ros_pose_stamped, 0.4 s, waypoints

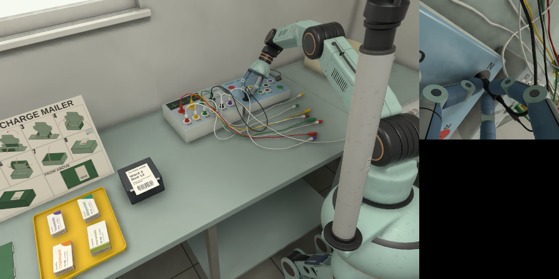R 600 -10 82, -12 65 -75, -6 75 66, 10, tips 0 -17 147, 10 3 144, -10 3 144. Base. Camera -297 667 785, 67 -35 -65, -51 -86 -6
pose: {position: {x: 0.5999, y: -0.0098, z: 0.0822}, orientation: {x: 0.050, y: -0.934, z: -0.352, w: 0.044}}
gripper: {position: 0.0096}
thumb: {thumb_x: 0.0000, thumb_y: -0.0174, thumb_z: 0.1467}
index: {index_x: 0.0104, index_y: 0.0026, index_z: 0.1441}
middle: {middle_x: -0.0097, middle_y: 0.0034, middle_z: 0.1445}
base: {forward: 0.0000, left: 0.0000, turn_left: 0.000}

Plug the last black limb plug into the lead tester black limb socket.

pose: {position: {x: 0.5993, y: -0.0086, z: 0.0858}, orientation: {x: 0.050, y: -0.948, z: -0.311, w: 0.039}}
gripper: {position: 0.0114}
thumb: {thumb_x: 0.0000, thumb_y: -0.0194, thumb_z: 0.1467}
index: {index_x: 0.0126, index_y: 0.0036, index_z: 0.1442}
middle: {middle_x: -0.0117, middle_y: 0.0044, middle_z: 0.1445}
base: {forward: -0.0001, left: 0.0005, turn_left: 0.000}
